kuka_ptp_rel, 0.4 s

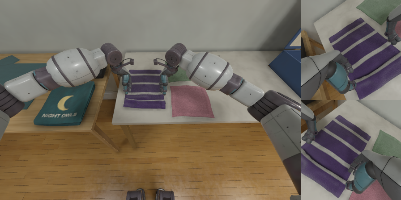R joints 80 36 -63 99 63 -93 53, 663 -86 68, -54 4 -84, 84 7 -54, 31, tips 21 32 153, 30 83 154, 6 84 155. L joints 87 44 -74 101 70 -84 52, 665 152 69, -53 -4 -85, -85 6 53, 31, tips 21 -33 153, 30 -83 154, 6 -84 154. Torso joints 473. Base. Head 0 54. Camera 192 0 624, 58 0 -81, 0 -100 0

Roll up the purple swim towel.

R: PTP_REL {A1 -0.64, A2 1.63, A3 -0.29, A4 4.21, A5 -4.31, A6 2.36, A7 2.01}
R: GRIP(36.4)
R: SET_thumb({thumb_x 0.2, thumb_y -2.5, thumb_z 0.0})
R: SET_index({index_x 0.0, index_y 2.0, index_z 0.0})
R: SET_middle({middle_x 0.0, middle_y 2.0, middle_z 0.0})
L: PTP_REL {A1 0.05, A2 2.06, A3 -0.94, A4 4.49, A5 -4.87, A6 3.26, A7 2.93}
L: GRIP(35.7)
L: SET_thumb({thumb_x -0.2, thumb_y 1.4, thumb_z 0.0})
L: SET_index({index_x 0.0, index_y -2.0, index_z 0.0})
L: SET_middle({middle_x 0.0, middle_y -2.0, middle_z 0.0})
